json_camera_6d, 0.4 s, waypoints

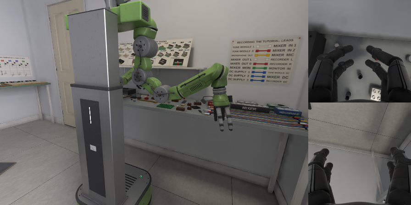R 343 103 716, 16 98 15, 23 -18 96, 126, tips 18 -74 147, 18 74 147, -18 74 147, -18 -74 147. L -132 -177 1647, 23 60 77, 93 12 -36, 27, tips 18 21 146, 18 -22 147, -18 -21 147, -18 22 147. Base. Camera 1107, 2 -97 -24
{"right": {"position": [0.343, 0.103, 0.716], "rotation": [-0.961, 0.120, 0.251, 0.227, -0.182, 0.957], "gripper": 0.126, "thumb": [0.018, -0.074, 0.147], "index": [0.018, 0.074, 0.147], "middle": [-0.018, 0.074, 0.147], "ring": [-0.018, -0.074, 0.147]}, "left": {"position": [-0.132, -0.177, 1.647], "rotation": [0.305, -0.793, 0.527, 0.925, 0.116, -0.362], "gripper": 0.027, "thumb": [0.018, 0.021, 0.146], "index": [0.018, -0.022, 0.147], "middle": [-0.018, -0.021, 0.147], "ring": [-0.018, 0.022, 0.147]}, "base": [0.000, 0.000, 0.000]}

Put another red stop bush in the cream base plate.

{"right": {"position": [0.343, 0.103, 0.716], "rotation": [-0.961, 0.120, 0.251, 0.227, -0.183, 0.957], "gripper": 0.126, "thumb": [0.018, -0.074, 0.147], "index": [0.018, 0.074, 0.147], "middle": [-0.018, 0.074, 0.147], "ring": [-0.018, -0.074, 0.147]}, "left": {"position": [-0.051, -0.151, 1.649], "rotation": [0.347, -0.808, 0.477, 0.894, 0.131, -0.428], "gripper": 0.027, "thumb": [0.018, 0.021, 0.146], "index": [0.018, -0.022, 0.147], "middle": [-0.018, -0.021, 0.146], "ring": [-0.018, 0.021, 0.147]}, "base": [0.000, 0.000, 0.000]}
